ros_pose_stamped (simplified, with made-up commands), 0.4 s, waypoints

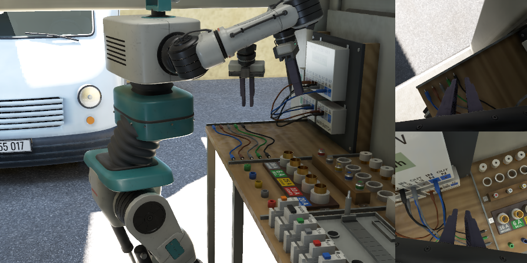R 504 -126 202, 24 -17 -96, -72 -70 -6, 18. L 500 165 102, 17 16 -97, 75 -66 2, 18. Base. Camera -511 -1349 540, 44 85 -29, 88 -47 -1
right_pose: {position: {x: 0.5043, y: -0.1261, z: 0.2023}, orientation: {x: 0.910, y: -0.389, z: 0.143, w: 0.030}}
right_gripper: {position: 0.0180}
left_pose: {position: {x: 0.5002, y: 0.1655, z: 0.1016}, orientation: {x: -0.904, y: -0.412, z: -0.110, w: 0.040}}
left_gripper: {position: 0.0182}
base: {forward: 0.0000, left: 0.0000, turn_left: 0.000}

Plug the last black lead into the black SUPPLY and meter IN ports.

right_pose: {position: {x: 0.4329, y: -0.1334, z: 0.1479}, orientation: {x: 0.765, y: -0.629, z: 0.115, w: 0.079}}
left_pose: {position: {x: 0.4950, y: 0.1710, z: 0.0796}, orientation: {x: -0.856, y: -0.502, z: -0.111, w: 0.057}}
